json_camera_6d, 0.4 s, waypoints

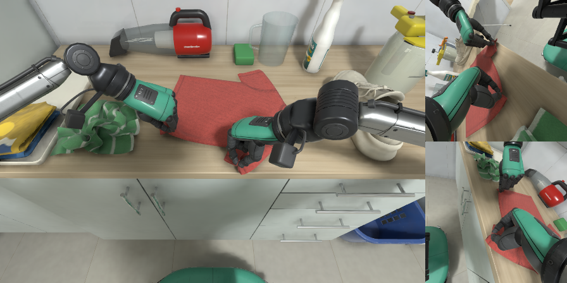R 59 44 447, -9 68 72, -75 -52 40, 0, tips 15 41 122, 17 54 124, 6 45 63, -10 43 56, -22 42 51. L -114 -33 506, 6 39 92, -98 -17 13, 0, tips 15 -41 123, 17 -53 124, 6 -45 63, -10 -43 56, -22 -42 51. Base. Head 0 46. Camera 1294, 0 -61 -80
{"right": {"position": [0.059, 0.044, 0.447], "rotation": [-0.649, 0.509, -0.566, -0.755, -0.523, 0.397], "gripper": 0.000, "thumb": [0.015, 0.041, 0.122], "index": [0.017, 0.054, 0.124], "middle": [0.006, 0.045, 0.063], "ring": [-0.010, 0.043, 0.056], "little": [-0.022, 0.042, 0.051]}, "left": {"position": [-0.114, -0.033, 0.506], "rotation": [-0.207, 0.906, -0.369, -0.977, -0.170, 0.132], "gripper": 0.000, "thumb": [0.015, -0.041, 0.123], "index": [0.017, -0.053, 0.124], "middle": [0.006, -0.045, 0.063], "ring": [-0.010, -0.043, 0.056], "little": [-0.022, -0.042, 0.051]}, "base": [0.000, 0.000, 0.000], "head": [0.001, 0.801]}

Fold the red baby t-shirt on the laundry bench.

{"right": {"position": [0.058, 0.046, 0.444], "rotation": [-0.648, 0.495, -0.579, -0.755, -0.519, 0.400], "gripper": 0.000, "thumb": [0.021, 0.076, 0.101], "index": [0.025, 0.018, 0.101], "middle": [0.006, 0.045, 0.063], "ring": [-0.010, 0.043, 0.056], "little": [-0.021, 0.042, 0.051]}, "left": {"position": [-0.114, -0.031, 0.504], "rotation": [-0.208, 0.905, -0.371, -0.977, -0.170, 0.133], "gripper": 0.000, "thumb": [0.022, -0.078, 0.101], "index": [0.025, -0.018, 0.101], "middle": [0.006, -0.044, 0.063], "ring": [-0.010, -0.043, 0.056], "little": [-0.021, -0.041, 0.051]}, "base": [0.000, 0.000, 0.000], "head": [0.002, 0.801]}
